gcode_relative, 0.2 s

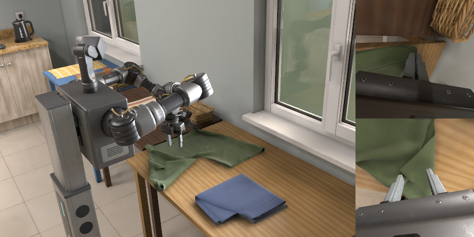R 427 -9 885, 3 -2 -100, 50 -87 3, 51. L 697 229 806, 67 1 -74, 74 0 67, 3. Base. Camera -434 -1486 1836, 47 77 -43, 83 -55 -8

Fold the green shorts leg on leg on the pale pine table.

T1 G91 G1 X-17.3 Y11.2 Z-7.9 A0.1 B1.4 C-2.5 S50.5
T2 G91 G1 X0.0 Y0.0 Z0.0 A0.0 B0.0 C0.0 S0.0
